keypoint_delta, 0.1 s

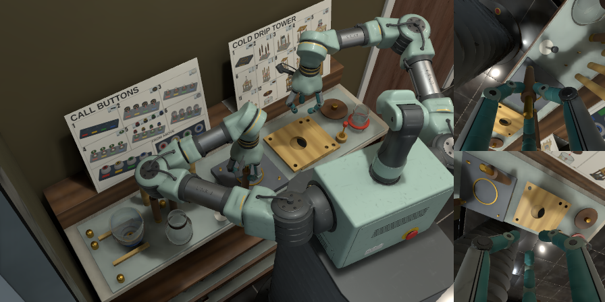R 234 1086 1018, 0 100 0, 88 0 48, 36, tips 0 -26 146, 23 13 146, -22 13 146. L 56 1162 818, -1 100 0, -97 -1 -23, 18, tips 0 15 145, 15 -8 146, -16 -10 146. Base. Camera 1345, 0 79 61, 100 0 0

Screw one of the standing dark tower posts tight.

R451498499523500471476500528t500500500i500500500m500500500 L500500500495500499504500501t500473482i466518472m534521472 B500500500
